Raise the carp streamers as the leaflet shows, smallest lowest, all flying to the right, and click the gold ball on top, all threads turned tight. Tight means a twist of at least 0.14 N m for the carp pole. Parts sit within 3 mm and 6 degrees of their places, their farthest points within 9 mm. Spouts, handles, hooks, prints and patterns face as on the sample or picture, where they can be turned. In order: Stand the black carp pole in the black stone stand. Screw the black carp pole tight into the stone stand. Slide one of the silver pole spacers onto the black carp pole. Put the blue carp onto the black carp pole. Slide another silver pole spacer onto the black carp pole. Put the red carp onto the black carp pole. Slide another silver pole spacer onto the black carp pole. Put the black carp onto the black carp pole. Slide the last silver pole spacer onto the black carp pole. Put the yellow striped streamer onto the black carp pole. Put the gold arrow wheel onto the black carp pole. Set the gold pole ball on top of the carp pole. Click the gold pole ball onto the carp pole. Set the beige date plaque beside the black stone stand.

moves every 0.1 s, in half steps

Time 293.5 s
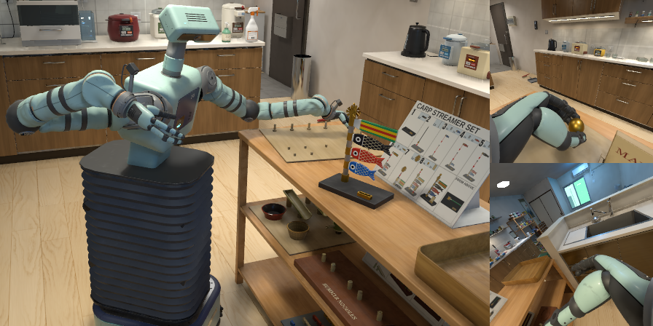C522 R464590535585540535529521406081t513490603i518589604m503590605e359599571 L622662767572565476469500405018t513477605i520447606m505447606e510648764

L475436463498518495500m500503498
L467440445497526494500t501490497e477494529
L464442432497532494500t501489497i499507498m500504498e478492527
L467442424497534494500e484490521
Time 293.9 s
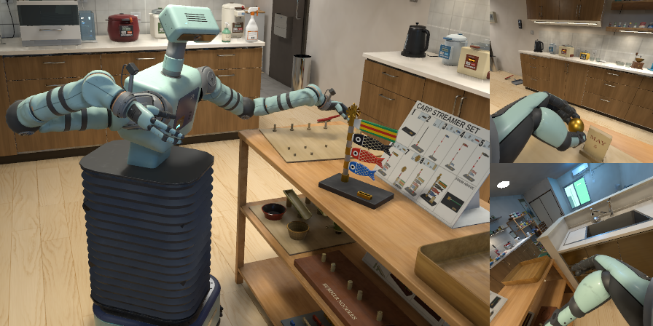C522 R464590535585540535529521406081t513490603i518589604m503590605e359599571 L616649755570561463453500412017t513477604i520447606m505447605e506646769

L470444419497534494500e494488515
L473444416496534495500e503484511
L477444414497532498500
L478444412497532498500
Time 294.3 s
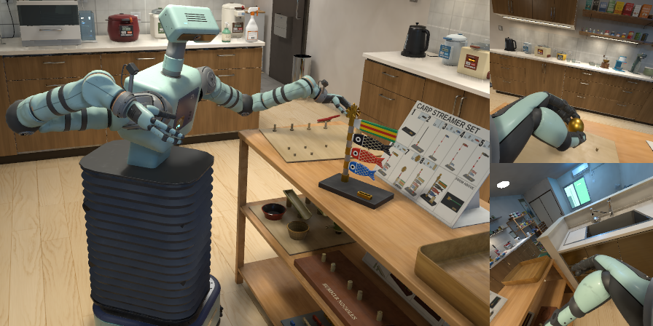C522 R464590535585540535529521406081t513490603i518589604m503590605e359599570 L610637736561558446433500426017t513477604i520447606m505447605e506643771

L481444411498530499500
L483444411498528499500
L486446410498528499500
L486448410500526500500
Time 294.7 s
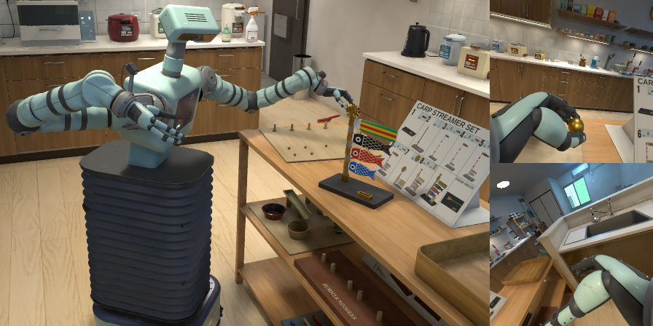C522 R464590535585540535529521406081t513490603i518589604m503590605e359599570 L606626716548557434419500441017t513477604i520447606m505447605e513639768

L486448410502524501500
L487448408500522500500
L485448407499518502500
L484448409501516503500
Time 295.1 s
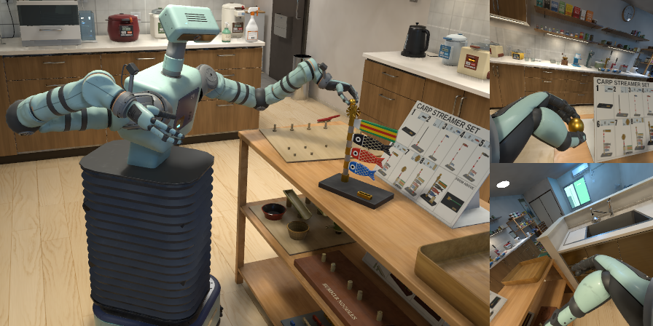C522 R464590535585540535529521406081t513490603i518589604m503590605e359599571 L603615695536558428411500455017t513477604i520447606m505447605e523633759

L482448410503514502500
L482450410504512500500
L479450410502508501500
L476448411502504501500
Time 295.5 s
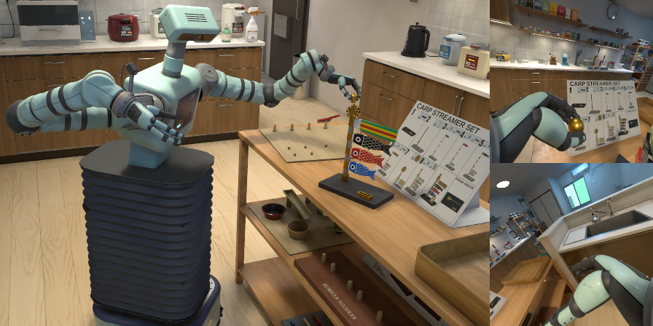C522 R464590534585540535529521406081t513490603i518589604m503590605e359599571 L599605674529561426407500463017t513477604i520447606m505447605e533625746

L473448412504500500500
L468448414503498502500
L467450420503494502500
L468454430503492502500
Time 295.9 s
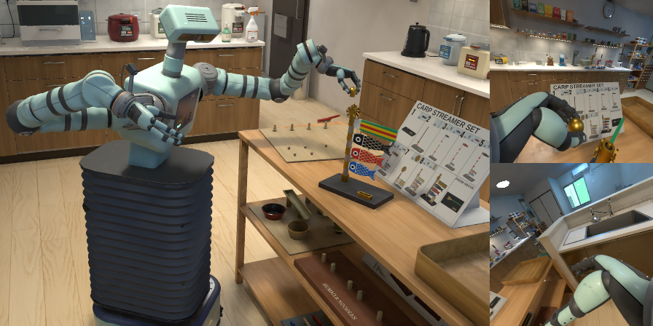C522 R464590534585540535529521406081t513490603i518589604m503590605e359599571 L593594655530564429408500461017t513477604i520447606m505447605e539615730

L475466450502494501500
L483480472502496501500
L491490491
hold
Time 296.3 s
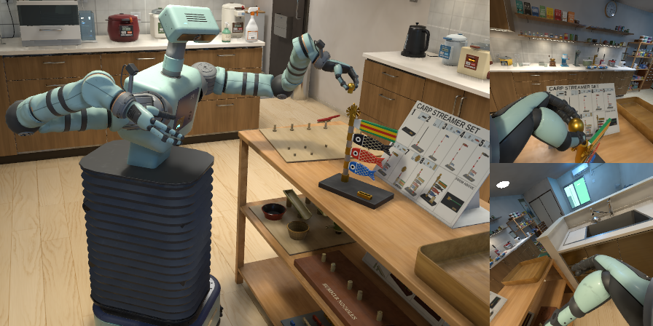C522 R464590534585540535529521407081t513490603i518589604m503590605e359599571 L590590647532565431409500458017t513477604i520447606m505447605e541610722

L498496503
hold
hold
hold
L499498506
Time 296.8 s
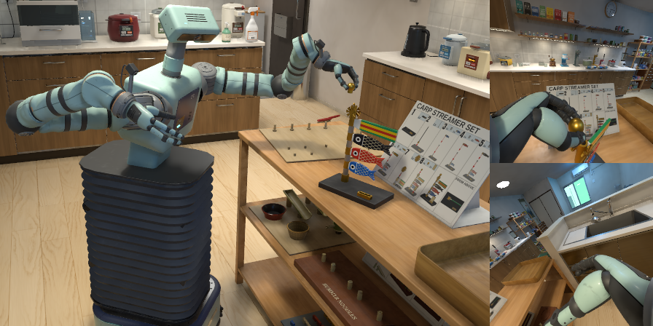C522 R464590534585540535529521407081t513490603i518589604m503590605e359599571 L590589647532565431409500458017t513477604i520447606m505447605e541610722

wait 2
L498496503
L498496503
hold
L501500498
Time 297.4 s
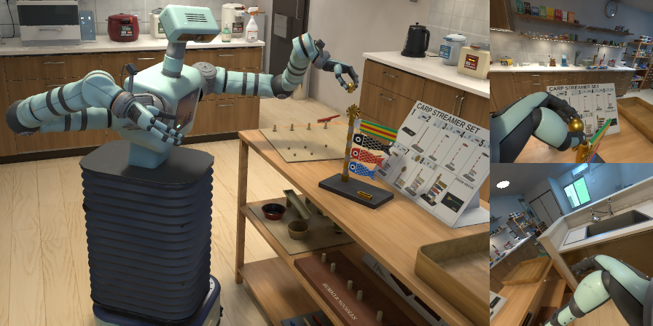C522 R464590534585540535529521407081t513490603i518589604m503590605e359599571 L590590647532565431409500458017t513477604i520447606m505447605e541610722

L505506491
L508514482
L511520476501498498500
L510522483
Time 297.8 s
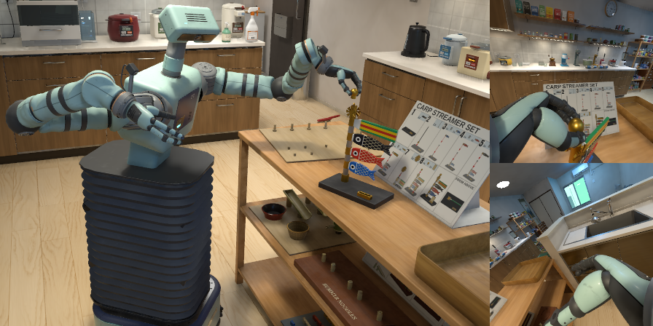C522 R464590534585540535529521407081t513490603i518589604m503590605e359599571 L592594643533566432410500457017t513477604i520447606m505447605e541611719

L504518493
L499516502
L496514503
L496508503
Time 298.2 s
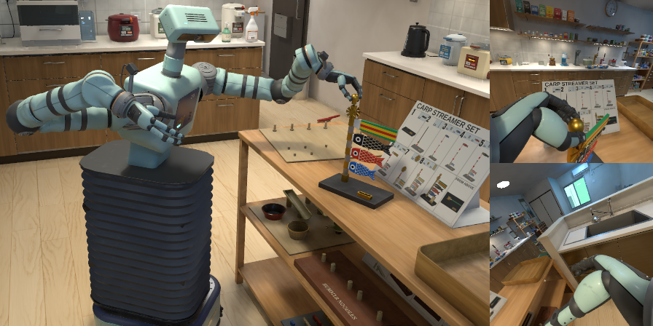C522 R464590534585540535529521407081t513490603i518589604m503590605e359599571 L593598642533565432410501457017t513477604i520447606m505447605e540614719

hold
hold
hold
L498496503
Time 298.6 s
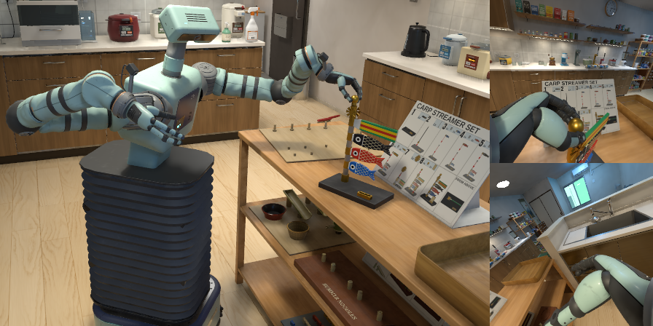C522 R464590534585540535529521407081t513490603i518589604m503590605e359599571 L593598642533565432410501457017t512477604i520447606m505447605e540615719

Lt501495499i499504499m500502499
Lt501500500i500500501m500501500
Lt500501500i500499500m500499500
Lt500501500i500499500m500498500
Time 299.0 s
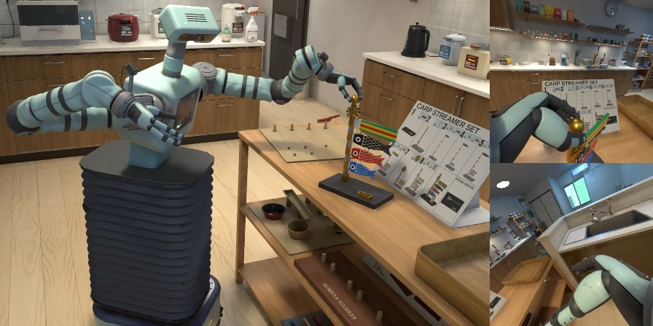C522 R464590534585540535529521407081t513490603i518589604m503590605e359599571 L593598642533565432410501457020t512478605i521445606m505446605e540614719

Lt500502500i500498499m500498500
Lt500503500i500497500m500497500
Lt500508500i500491499m500491500
hold
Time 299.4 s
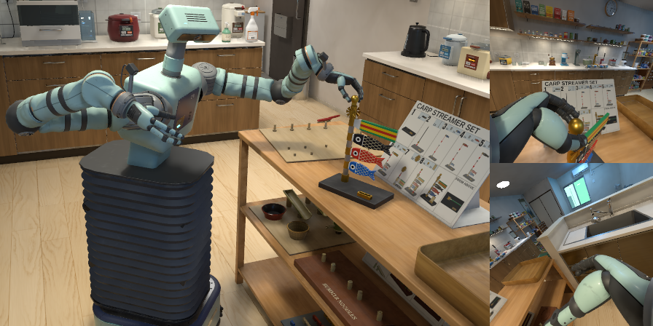C522 R464590534585540535529521407081t513490603i518589604m503590605e359599571 L593598642533565432410501457031t512483605i521439605m505440605e540614719

Lt500504500i499494500
Lm500497500
hold
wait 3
L496494507
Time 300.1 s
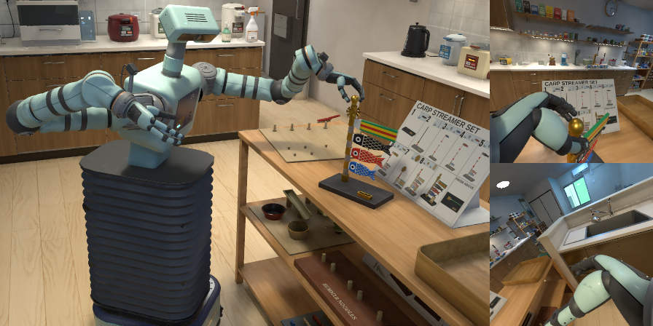C522 R464590534585540535529521407081t513490603i518589604m503590605e359599571 L593598642533565432410501457038t512486605i520435606m505435605e540614719

L491488516
L487482527
L480474539
L479470541
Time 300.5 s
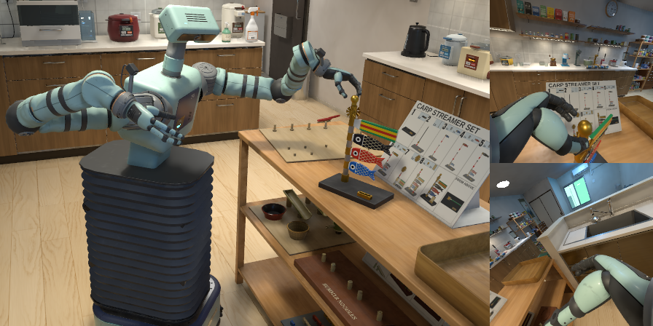C522 R464590534585540535529521407081t513490603i518589604m503590605e359599571 L590595647533565432410501457038t512486605i520435606m505435605e540614723

L484476532
L491486520
hold
hold
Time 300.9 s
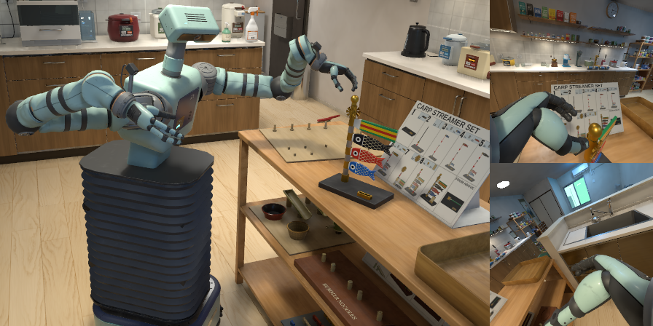C522 R464590534585540535529521407081t513490603i518589604m503590605e359599571 L588592652533565432410501457038t512486605i520435606m505435605e540613726

hold
hold
Lt504499500i501497500
Lt525486498i501482498m500490501
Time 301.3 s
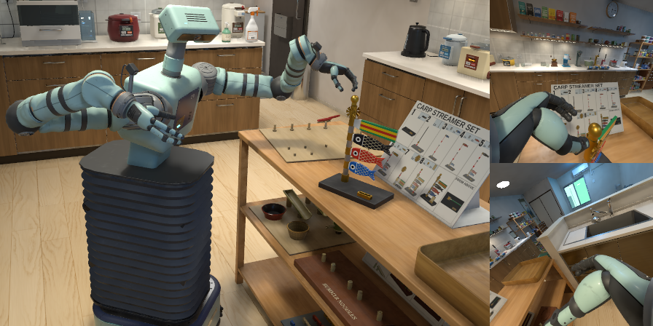C522 R464590534585540535529521407081t513490603i518589604m503590605e359599571 L588592651533565432410501457038t513486605i520435606m505435605e540613726

Lt542468488i502465492m500472501
Lt540451473i502454480m499453492
Lt517444463i501464479m499454485
Lt491453467m499470485
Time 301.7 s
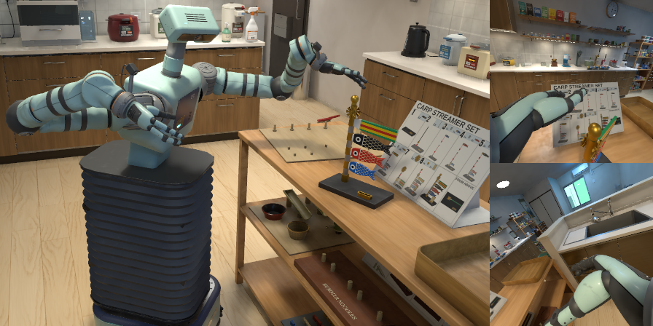C522 R464590534585540535529521407081t513490603i518589604m503590605e359599571 L588592651533565432410500457033t562430574i522385587m504384597e540613726

Lt485473481i500491491
Lt489491495m499492492
Lt495498500m499493493
L499496502503500499500t498499500
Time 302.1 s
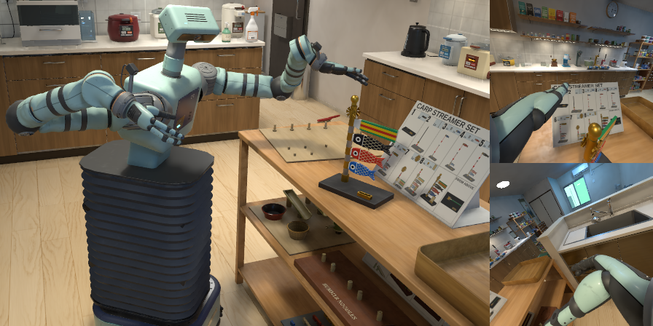C522 R464590534585540535529521407081t513490603i518589604m503590605e359599571 L588592651533565432410501457024t548414563i522380581m504374588e540613726

L500494500507500499500
L505494496517500498500
L509494491527498497500
L511494488533498498500
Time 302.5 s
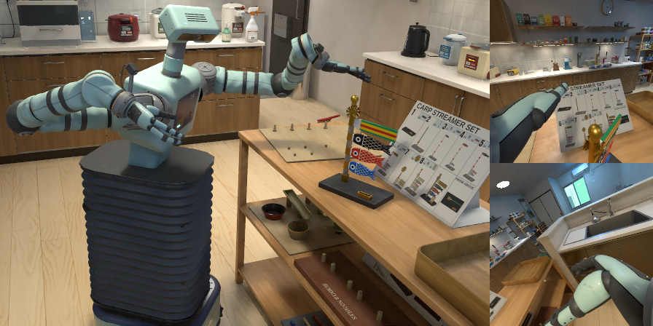C522 R464590534585540535529521406081t513490603i518589604m503590605e359599571 L590591650534575444410509457025t547413563i522379581m503371586e541609723

L511496488538496498500
L511502488539494496500
L511506488537494495500
L511510488537492495500
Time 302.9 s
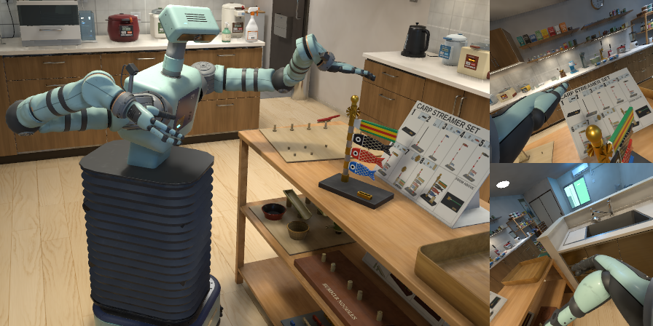C522 R464590534585540535529521406081t513490603i518589604m503590605e359599571 L593593647538587469412523458025t547413563i522379581m503371586e541602714

L512514486537490495500
L512516486536490497500
L512520486536490497500
L511522488535488494500
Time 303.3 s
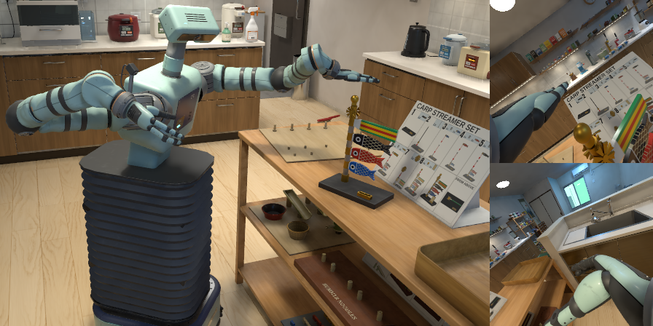C522 R464590534585540535529521406081t513490603i518589604m503590605e359599571 L597598645541591498416537460025t547413563i522379581m503371586e539599703

L511524488535486494500
L510526490530488496500
L507528492520492497500
L504530497513496498500
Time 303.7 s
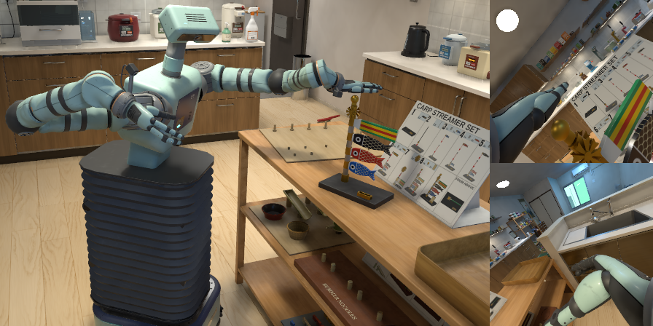C522 R464590534585540535529521407081t513490603i518589604m503590605e359599571 L599605643542588520420547461025t547413563i522379581m503371586e537598693

L501528503
L498522503
hold
hold
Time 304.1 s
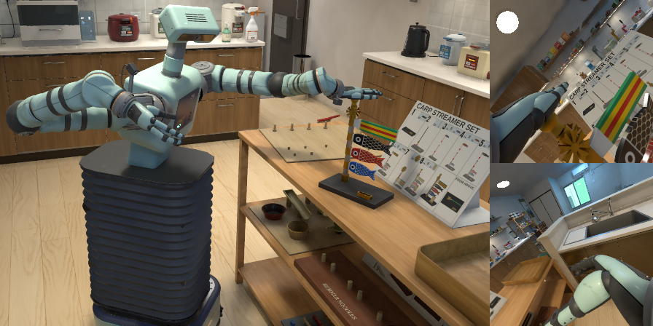C522 R464590534585540535529521407081t513490603i518589604m503590605e359599571 L599609643543588521421548462025t547413563i522379581m503371586e537601693

hold
hold
L498502503
L498508503
L496512503
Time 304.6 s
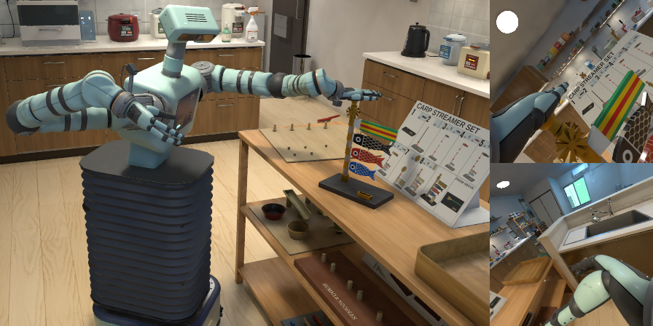C522 R464590534585540535529521407081t513490603i518589604m503590605e359599571 L599610643543588521421548462025t547413563i522379581m503371586e537602693

L496512503
L498516503499500502500e501502503
L499522502
L499526502
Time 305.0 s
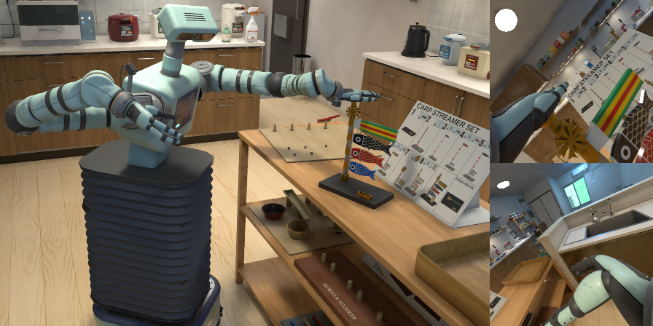C522 R464590535585539535529521407081t513490603i518589604m503590605e359599571 L599611643542589520420546461025t547413563i522379581m503371586e537602693

L502528501
L503530499
hold
L502528501500500496500
